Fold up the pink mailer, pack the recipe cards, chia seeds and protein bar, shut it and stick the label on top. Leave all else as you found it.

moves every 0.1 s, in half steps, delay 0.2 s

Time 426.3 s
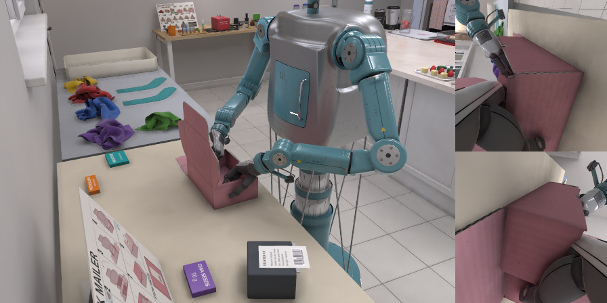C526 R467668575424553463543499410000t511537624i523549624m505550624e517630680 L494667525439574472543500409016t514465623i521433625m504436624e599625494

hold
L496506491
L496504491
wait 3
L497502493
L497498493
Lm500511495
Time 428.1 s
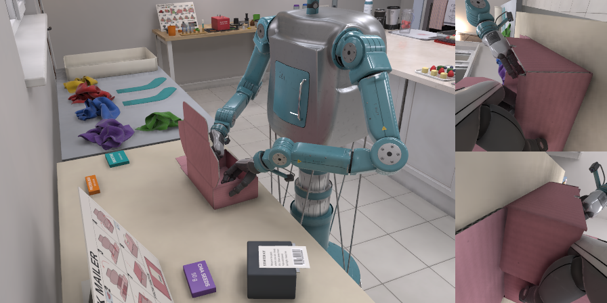C526 R467668575423553463543499410000t511537624i523549624m505550624e517630679 L493664525438576478541508409020t515469624i521431625m504435625e599622491

L498482496533502505500t499516500i500485500m500488501e501478478
R501514502 L500482496533502505500t499517500i500485500e504488489
L500484496533502505500t500508500i500488499m500494500
L499482498533502505500t500501500i500496500
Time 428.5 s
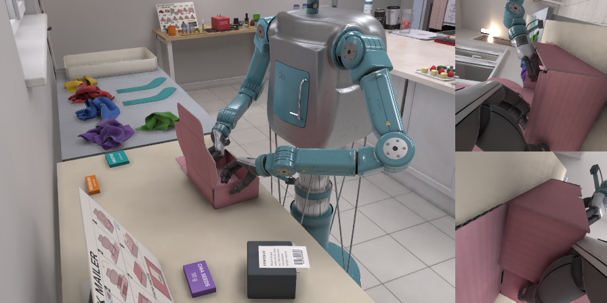C526 R467667574420547462543499410000t512537624i523549624m505550624e520631679 L493660525435576497539531413039t515479624i521422625m504427625e600617485

L500482500531504506500i500502500
L499488498519502504500i500507501
L497496499508500503500t500499500
Li500506500
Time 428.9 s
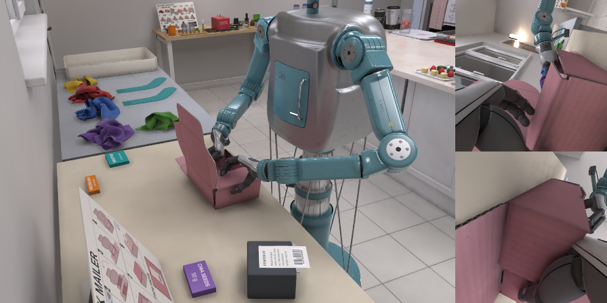C526 R467667574420547462543499410000t512537624i523549624m505550624e520631679 L493656525432572515536551422056t515488624i521412625m504421625e602619488

Lt500498500i500501500
Lt501493500i500502500m500502500
Lt501488499i500505500m500503500
Lt501488499m500503500
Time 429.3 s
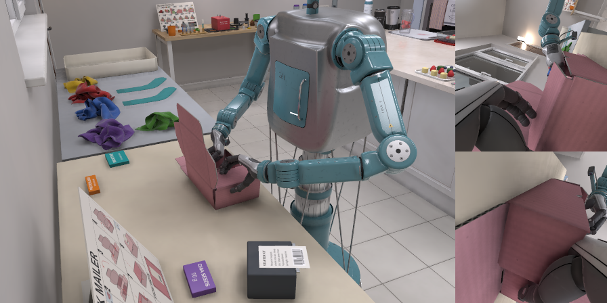C526 R467667574420547462543499410000t512537624i523549624m505550624e520631679 L493656525431570518536554424053t515488624i521419625m504421625e602620490

Li500505500m500504500
Lt499507500i500498500m500497500
Lt499510501
L500502504499500498500t499506501i500501500m500499500
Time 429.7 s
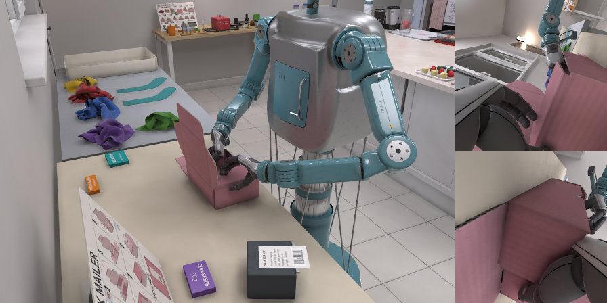C526 R467667574420546462543499410000t512537624i523549624m505550624e520631679 L493656525431570518536554424039t516478624i521424625m504425625e602620490

L499508512494498496500i500501500m500500501
L498512516484498494500t501492500i500504500m500502500
L497514517473496492500t501487498i500506499m500503499
L496514515468496492500t502489498i500505499
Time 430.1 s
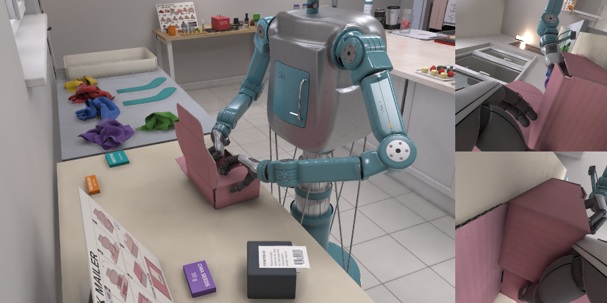C526 R467667574420546462543499410000t512537624i523549624m505550624e520631679 L493657525432572516537552423048t514486625i521423625m504423625e602620489

L496510515467498495500t502495499i500502500m500501500
L498512514468498497500
L497514512467498495500t503497500i500499500m500499500
L498516510464496492500t503497500i500498500m500499500
